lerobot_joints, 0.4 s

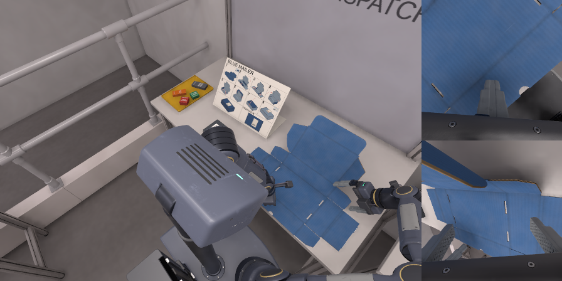R joints 27 43 31 79 -5 67 1, 529 -170 926, -7 59 -80, -2 -81 -59, 110. L joints -63 37 -35 133 6 8 -22, 349 31 855, 30 -14 -94, -72 -68 -13, 0. Torso joints 475. Base. Camera -48 -148 1831, 33 50 -80, 76 -65 -9
{"right_j1.pos": 26.7, "right_j2.pos": 43.2, "right_j3.pos": 31.3, "right_j4.pos": 79.4, "right_j5.pos": -5.3, "right_j6.pos": 67.0, "right_j7.pos": 1.0, "right_grip.pos": 100, "left_j1.pos": -63.2, "left_j2.pos": 36.6, "left_j3.pos": -35.1, "left_j4.pos": 132.5, "left_j5.pos": 6.4, "left_j6.pos": 7.9, "left_j7.pos": -22.1, "left_grip.pos": 0, "t1.pos": 475.5, "forward.pos": 0.0, "left.pos": 0.0, "turn_left.pos": 0.0}

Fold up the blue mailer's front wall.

{"right_j1.pos": 2.3, "right_j2.pos": 49.0, "right_j3.pos": 20.2, "right_j4.pos": 79.0, "right_j5.pos": -18.7, "right_j6.pos": 70.5, "right_j7.pos": 23.6, "right_grip.pos": 100, "left_j1.pos": -58.1, "left_j2.pos": 33.8, "left_j3.pos": -27.3, "left_j4.pos": 130.1, "left_j5.pos": -2.8, "left_j6.pos": 22.0, "left_j7.pos": -35.4, "left_grip.pos": 0, "t1.pos": 475.4, "forward.pos": 0.0, "left.pos": -0.1, "turn_left.pos": 0.0}
